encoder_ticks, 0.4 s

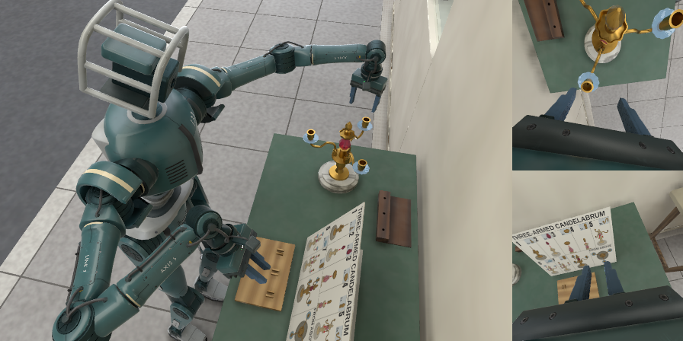R joints 94 66 -76 133 72 -82 -120, 441 -219 373, 59 9 -80, 14 -99 -2, 25. L joints 86 60 -72 49 -99 100 -113, 505 564 289, -1 -4 -100, -98 19 0, 75. Torso joints 485. Base. Camera 615 -630 1254, -27 60 -76, 92 39 -2
3115,2799,1185,3562,2868,1112,681,25,3023,2734,1224,2608,924,3183,762,75,485,0,0,2048

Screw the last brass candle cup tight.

3115,2799,1185,3561,2868,1112,681,25,3044,2784,1235,2682,932,3227,787,75,485,0,0,2048
